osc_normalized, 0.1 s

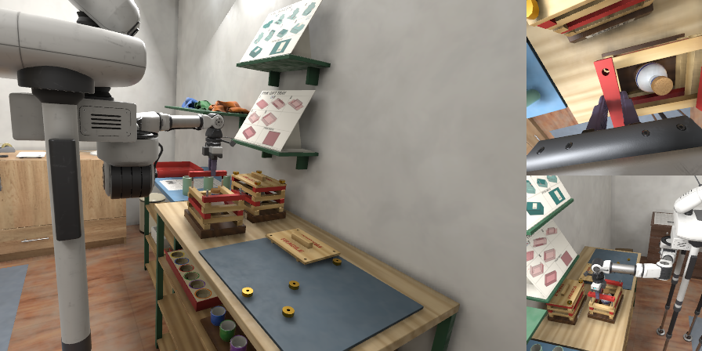R 648 418 205, 1 0 -100, -8 -100 0, 23. Base. Camera 116 -753 490, 55 80 -21, 83 -55 9

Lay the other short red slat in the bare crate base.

[-0.005, 0.000, -0.016, 0.000, 0.000, 0.000, 0.75, 0.000, 0.000, 0.000]
